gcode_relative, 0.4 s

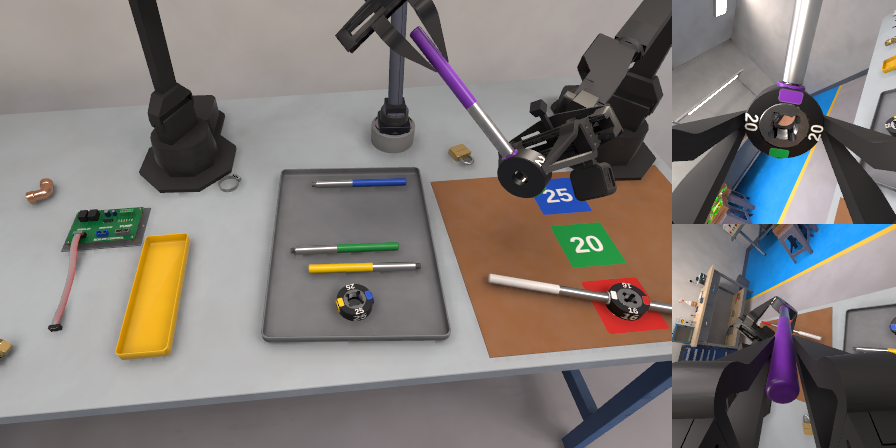R 337 -8 380, 51 62 -59, 19 -75 -63, 15. L 432 105 274, 75 -66 1, -45 -51 -73, 59. Camera 839 -132 647, -67 -1 -75, 2 100 -2

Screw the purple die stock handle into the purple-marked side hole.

T1 G91 G1 X0.3 Y1.3 Z1.8 A18.9 B35.3 C-24.1 S5.4
T2 G91 G1 X0.0 Y0.0 Z0.0 A0.0 B0.0 C0.0 S49.4
